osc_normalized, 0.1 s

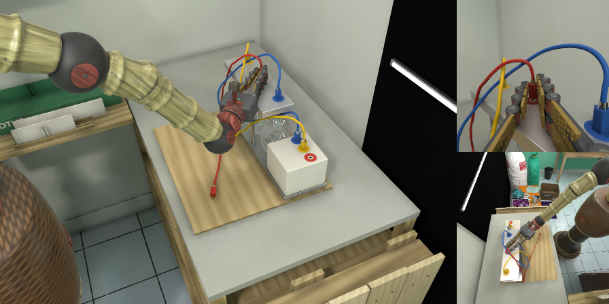R 848 138 1090, 84 54 8, 54 -84 4, 14. Camera 240 -734 1773, 36 64 -68, 85 -53 -6

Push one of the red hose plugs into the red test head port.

[-0.005, 0.000, -0.015, 0.000, 0.000, 0.000, 1.00]
